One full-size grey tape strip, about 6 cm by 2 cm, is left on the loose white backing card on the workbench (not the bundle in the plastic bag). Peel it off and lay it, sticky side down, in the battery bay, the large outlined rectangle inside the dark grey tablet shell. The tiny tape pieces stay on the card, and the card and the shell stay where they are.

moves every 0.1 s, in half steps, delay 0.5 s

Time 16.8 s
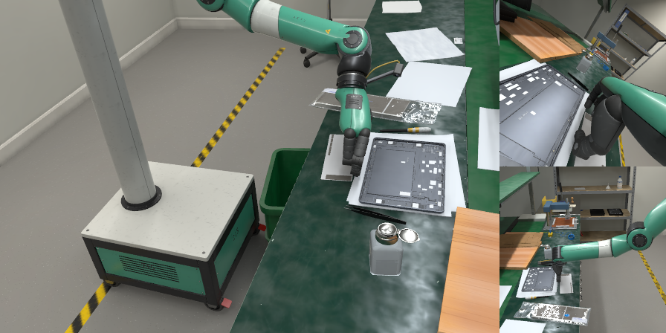C535 R542657463496599486476485404035t523520639i523596641m508555593

R500506500
R500504500
R496504501t501500501
R490504501
R480504505
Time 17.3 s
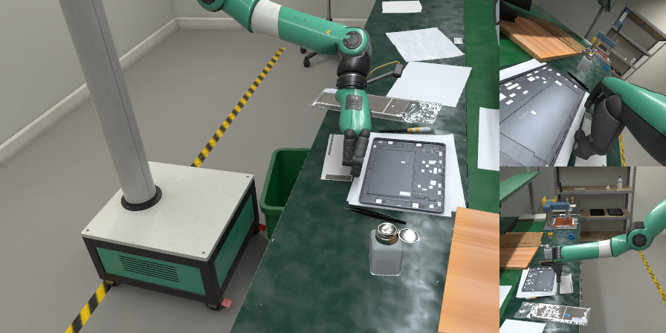C535 R542658463496599486476485404035t523520639i523596641m508555593

R473504506
R469504506
R469504508t498499501
R469504508
R473504508
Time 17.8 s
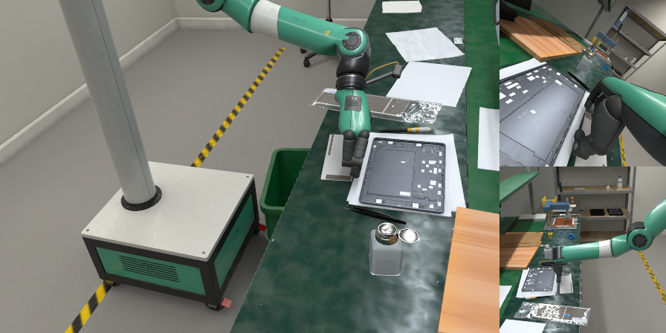C535 R541658463496599486476485404035t524520640i523596641m508555593

R482504504t498499500
Rt498499500
hold
Rt497499500
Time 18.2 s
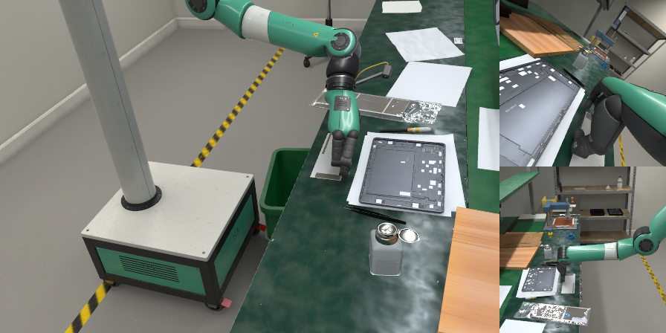C535 R535658464496599486476485404034t524521640i523596641m508555593

Rt497498500
hold
hold
hold
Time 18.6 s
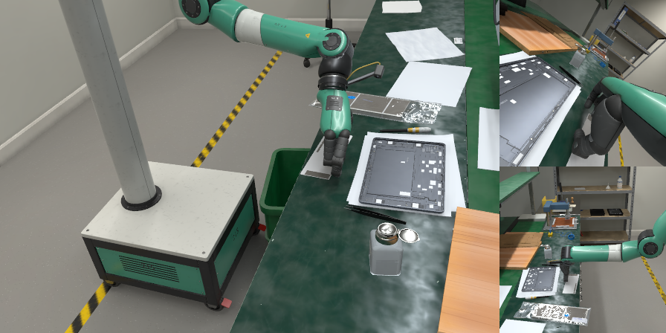C535 R532658465496599486476485404035t524520640i523596641m508555593

R492494499500504500500t499499501
R481486495500510500500
R470486488500514500500t501500500
R457494482500514500500
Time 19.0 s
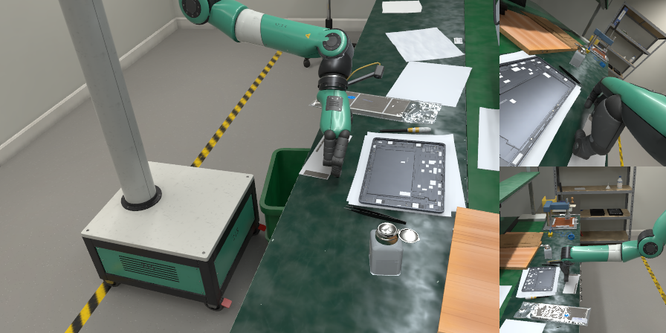C535 R532658465496599486476485404035t522520639i523596641m508555593

R451500479500514500500
R453502480500514500500t501501500
R464508485500512500500
R477514493500512500500
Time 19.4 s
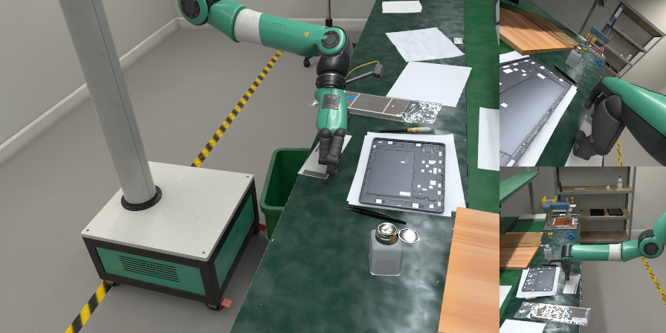C535 R528656463495599486470486406036t521519640i523596641m508555593

R490510497500508502500
R498502498
hold
R500502500500500500500t500499500
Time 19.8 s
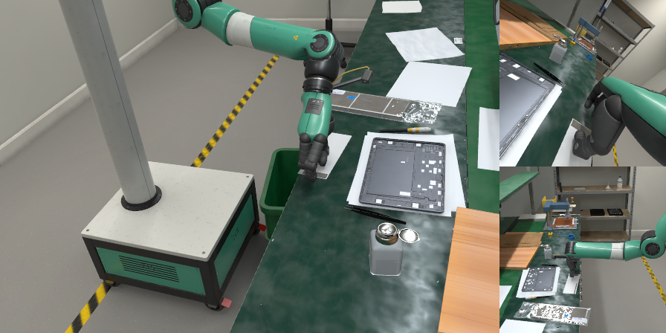C535 R518657459495599487460486409035t523520640i523596641m508555593

hold
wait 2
R500502500t501499500
R500506498
R498512498
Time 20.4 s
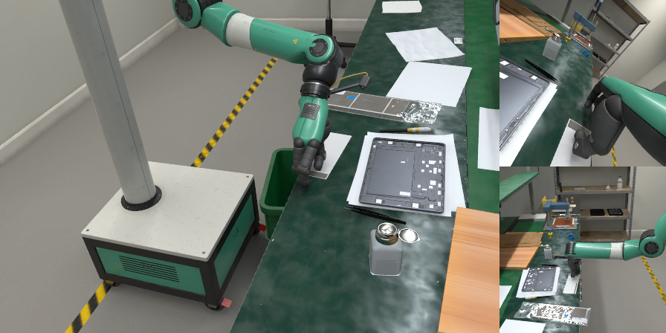C535 R517658459494599488457486411035t523520639i523596641m508555593

R496516499t501499501
R496522499
R494526499
R492530501t502497503
R490534501t502496504
R488536500t503495504
Rt503495505
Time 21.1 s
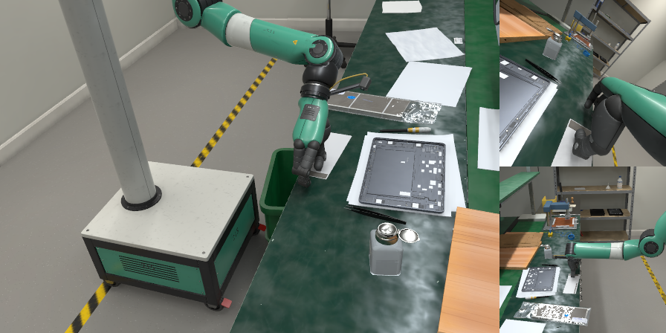C535 R517659458494599488457487411034t522521638i523596641m508555593

hold
Rt504495505
hold
Rt504495505
